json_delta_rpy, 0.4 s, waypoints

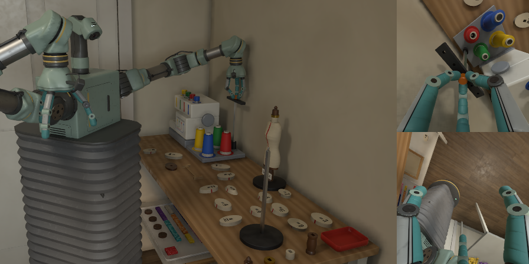R 278 -419 398, 0 0 -100, -71 -71 0, 142, tips 0 -82 147, 71 41 147, -71 41 147. L 438 625 295, 5 3 -100, -76 -64 -6, 12, tips 0 14 146, 12 -6 147, -13 -7 146. Base. Camera 980 -1225 696, -35 89 -29, 93 37 3

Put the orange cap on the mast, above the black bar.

{"right": {"position": {"x": 0.1, "y": 0.0, "z": -0.1}, "rotation": {"roll": -0.2, "pitch": 0.1, "yaw": 0.0}, "thumb": {"thumb_x": 0.0, "thumb_y": 0.1, "thumb_z": 0.0}, "index": {"index_x": -0.1, "index_y": 0.0, "index_z": 0.0}, "middle": {"middle_x": 0.1, "middle_y": 0.0, "middle_z": 0.0}}, "left": {"position": {"x": 0.3, "y": 0.4, "z": 0.3}, "grip": 0.14, "thumb": {"thumb_x": 0.0, "thumb_y": 4.7, "thumb_z": 0.3}, "index": {"index_x": 4.5, "index_y": -2.6, "index_z": 0.5}, "middle": {"middle_x": -3.9, "middle_y": -2.2, "middle_z": 0.5}}, "base": {"forward": -0.1, "left": 0.1, "turn_left": 0.0}}
